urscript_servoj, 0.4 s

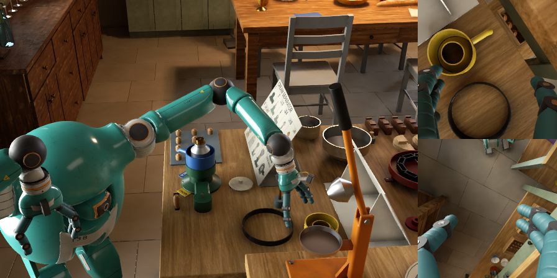R joints 130 81 -55 118 128 -111 -3, 357 -203 1114, 0 1 -100, 17 99 1, 86, tips 0 -53 145, 12 51 147, -12 51 147. L joints 83 109 -69 101 -86 57 -60, 515 522 876, 35 8 -94, 22 -98 0, 126, tips 0 73 146, 12 -72 147, -12 -72 147. Torso joints 388. Base. Camera 1222 -505 1871, -63 58 -51, 68 73 -2
servoj([2.2631, 1.4138, -0.9637, 2.0577, 2.2331, -1.9376, -0.0501]) # right
rq_move(81) # right
set_thumb([0.000, -0.053, 0.145]) # right
set_index([0.012, 0.051, 0.147]) # right
set_middle([-0.012, 0.051, 0.147]) # right
servoj([1.4461, 1.8965, -1.1988, 1.7552, -1.5075, 0.9927, -1.0414]) # left
rq_move(0) # left
set_thumb([0.000, 0.073, 0.146]) # left
set_index([0.012, -0.072, 0.147]) # left
set_middle([-0.012, -0.072, 0.147]) # left
set_torso([0.388])
set_base([0.000, 0.000, 0.0000])

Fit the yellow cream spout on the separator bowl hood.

rq_move(80) # right
set_thumb([0.000, -0.052, 0.145]) # right
set_index([0.012, 0.052, 0.147]) # right
servoj([1.3222, 1.8021, -1.2565, 1.3514, -1.1210, 0.8070, -1.8549]) # left
set_base([0.000, 0.000, 0.0002])
